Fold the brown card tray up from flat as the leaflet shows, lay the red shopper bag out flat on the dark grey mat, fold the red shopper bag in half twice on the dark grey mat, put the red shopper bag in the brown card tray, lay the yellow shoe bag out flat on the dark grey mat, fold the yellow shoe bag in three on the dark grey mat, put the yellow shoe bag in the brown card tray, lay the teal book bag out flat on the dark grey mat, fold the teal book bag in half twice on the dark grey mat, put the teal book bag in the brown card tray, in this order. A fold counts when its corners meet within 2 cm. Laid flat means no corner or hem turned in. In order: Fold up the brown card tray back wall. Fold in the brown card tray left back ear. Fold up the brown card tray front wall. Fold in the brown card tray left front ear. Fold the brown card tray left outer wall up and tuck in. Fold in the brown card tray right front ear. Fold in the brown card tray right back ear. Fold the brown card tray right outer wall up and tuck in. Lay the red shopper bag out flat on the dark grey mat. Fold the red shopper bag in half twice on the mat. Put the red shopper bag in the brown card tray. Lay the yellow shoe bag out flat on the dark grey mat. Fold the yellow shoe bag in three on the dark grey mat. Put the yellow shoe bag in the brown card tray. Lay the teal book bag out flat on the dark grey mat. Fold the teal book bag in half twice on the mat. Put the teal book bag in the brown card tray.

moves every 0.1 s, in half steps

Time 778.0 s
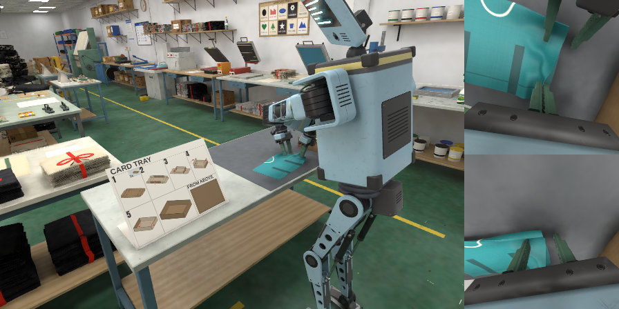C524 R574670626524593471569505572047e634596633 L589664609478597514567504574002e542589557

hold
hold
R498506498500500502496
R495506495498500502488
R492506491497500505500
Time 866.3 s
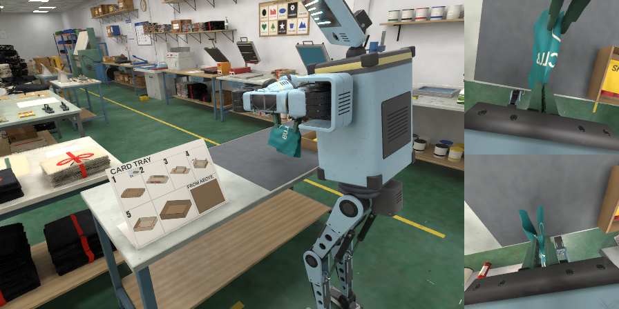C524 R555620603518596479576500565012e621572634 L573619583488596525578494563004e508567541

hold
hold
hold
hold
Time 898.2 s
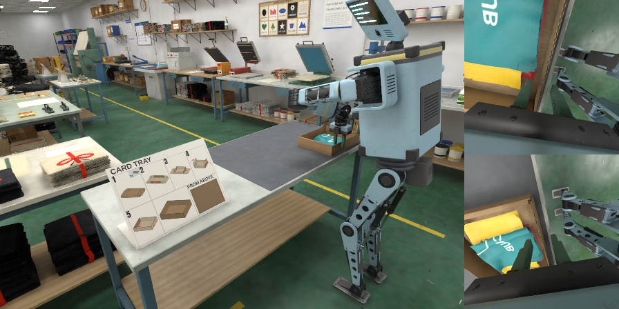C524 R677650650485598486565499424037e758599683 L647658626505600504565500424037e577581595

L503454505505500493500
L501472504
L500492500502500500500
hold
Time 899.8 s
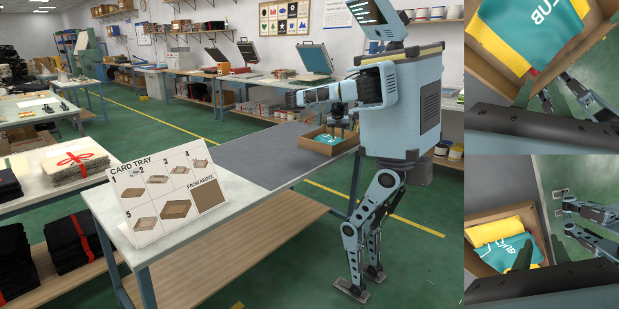C524 R680650652485598486565499424037e762597683 L646649630512599505597489477037e573582590

R503500504 L497496507495466495500
L499500506495468497500
L499504506492468500500
R502500500 L500506508492466500500
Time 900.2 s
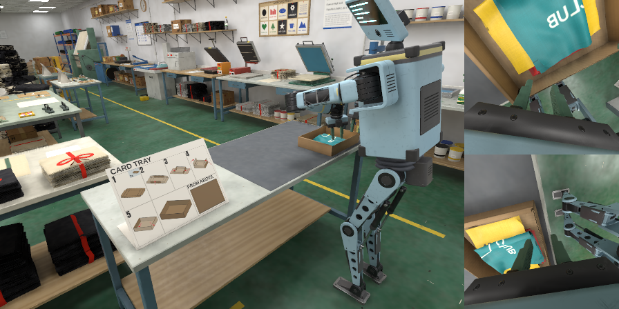C524 R680650652485598486565499424037e762597683 L645649632514599503599486503037e573584589

L500506508492466500500
L501506506492468500500
L502506508491466498500
L500506508491466498500
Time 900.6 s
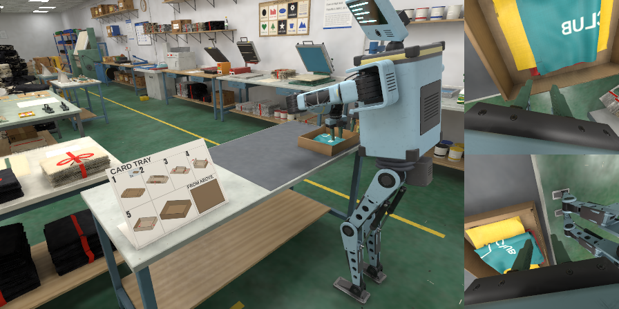C524 R680650652485598486565499424037e762596683 L645651634515599500595486529037e575586590

L499506506492468500500
L501506506492468500500
L502506508492466500500
L500504508492466500500
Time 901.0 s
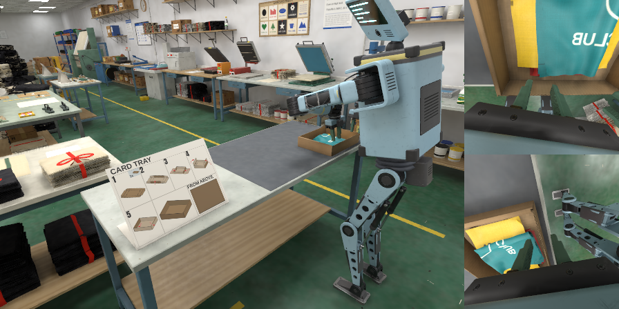C524 R680650652485598486565499424037e762596683 L645652635515599497584488553037e576589590

L500504508492470500500
L499504504496482499500
hold
L500500500500498500500
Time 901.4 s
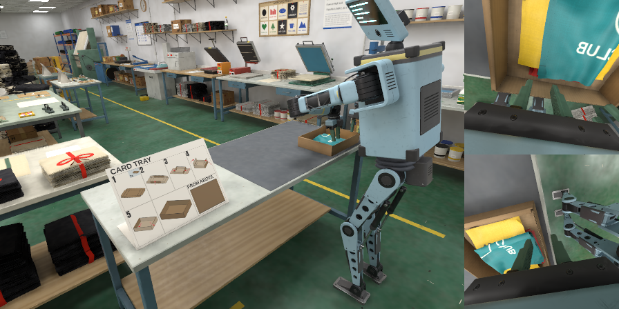C524 R680650652485598486565499424037e762596683 L645653636517599496575490565037e577590590

hold
L500500500
L502502500500502500513
L509510496501502504500
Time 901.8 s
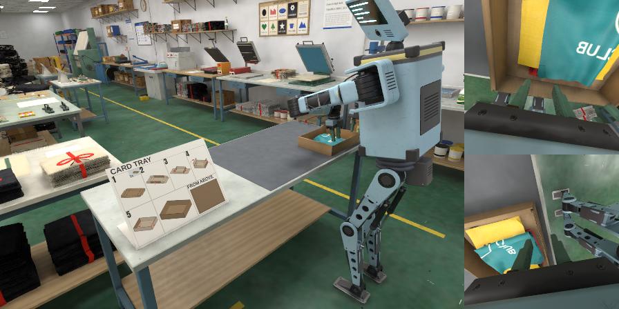C524 R680650652485598486565499424037e762596683 L646653636516599496575490565050e577590590

L517520492501500506512
L519524492501500506500
L515526495
L507528496500500502500
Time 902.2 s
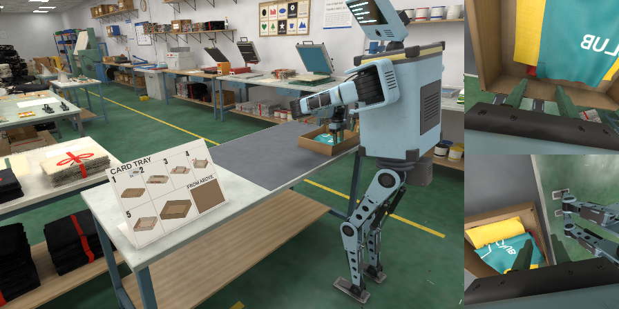C524 R680650652485598486565499424037e762596683 L649659635513599496576493565056e580592592

L502528498
L502528498
L502526498
L502516500
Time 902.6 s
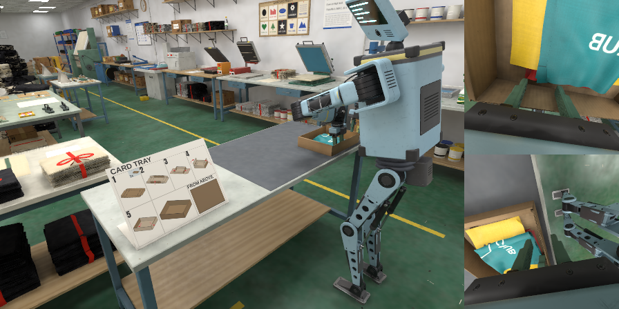C524 R680650652485598486565499424037e762596683 L649664634512599497576493565056e581595591

hold
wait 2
L500502500
L500506500
L500510500
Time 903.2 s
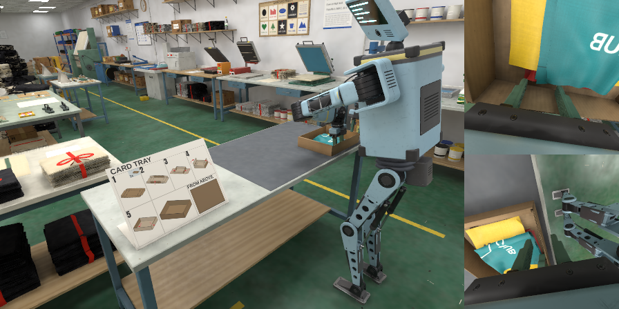C524 R680650652485598486565499424037e762596683 L650665634512599497576493565056e582596591

L500510500
L500510500
L500510500
L500510500
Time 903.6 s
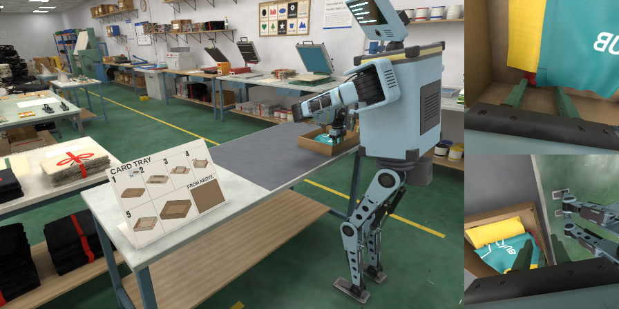C524 R680650652485598486565499424037e762596683 L650667634513599497576493565056e582597591

L498510500
L498508500
L500500500
hold
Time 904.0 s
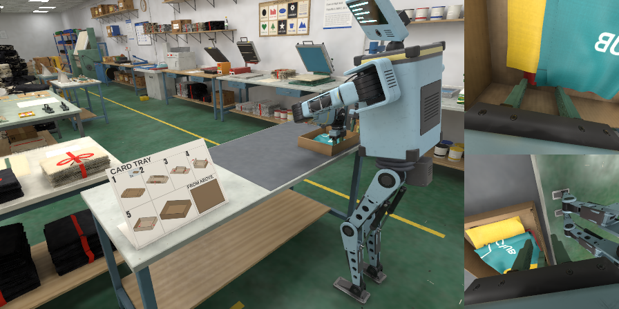C524 R680650652485598486565499424037e762596683 L650668634513599497576493565056e583597591

hold
hold
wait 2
L498502498
L498502498502500498500
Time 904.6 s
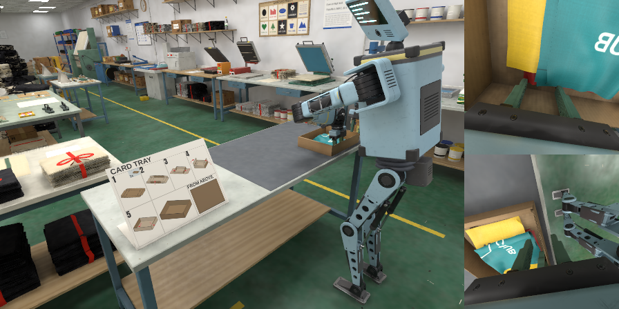C524 R680650652485598486565499424037e762596683 L650668634513599497576493565056e582597591

hold
L500502500502500498500
L500502500
hold
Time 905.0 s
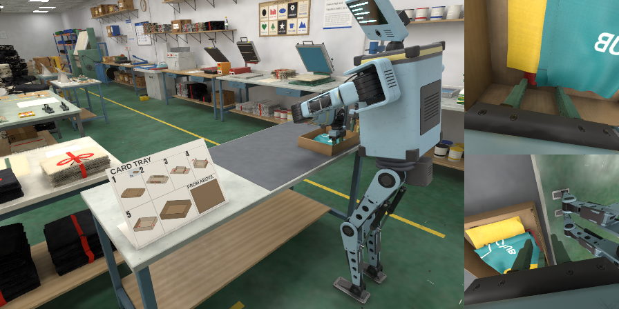C524 R680650652485598486565499424037e762596683 L649668634514599498576490565056e582597590

hold
L502502502502498500495
L505502503502498500489
L505502503502500498500
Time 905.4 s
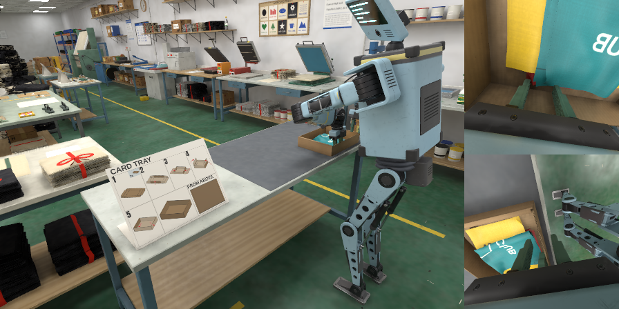C524 R680650652485598486565499424037e762596683 L650668635514599499575490565045e582598590

L507502505502500498493
L507502505502500498500
L507502505502500498494
L508502507501500496500
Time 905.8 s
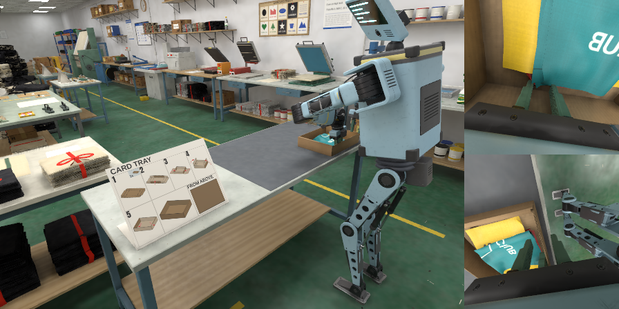C524 R680650652485598486565499424037e762596683 L651668636516599500575488565032e582598590

L505502505
L505502503502500498500
hold
L502502502502500500497
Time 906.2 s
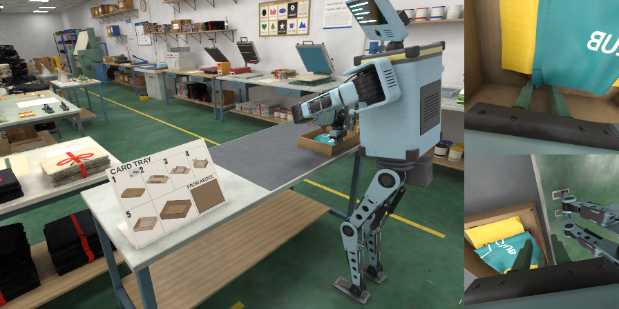C524 R680650652485598486565499424037e762596683 L652668636517599501575487565032e582598590

L502502502502500500509
hold
hold
hold
R492516491
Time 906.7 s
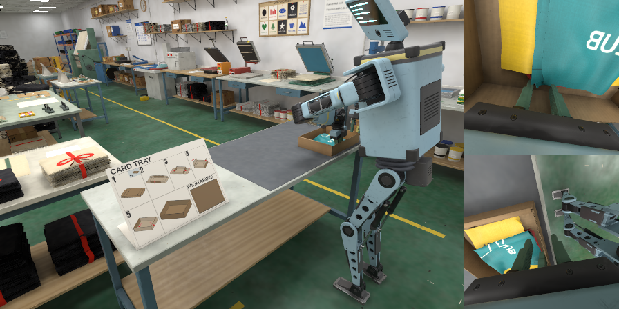C524 R680650652485598486565499424037e762596683 L652668636517599501575486565031e582598590

R485534485502500498500
R482540481
R482538483
R487534488
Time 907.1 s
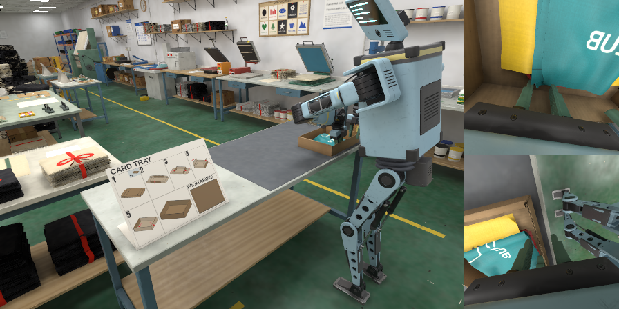C524 R677657649486598487565499424037e757603681 L652668636517599501575486565031e582598590

R495528495502500500500
R497524496
R497524496
R497524496
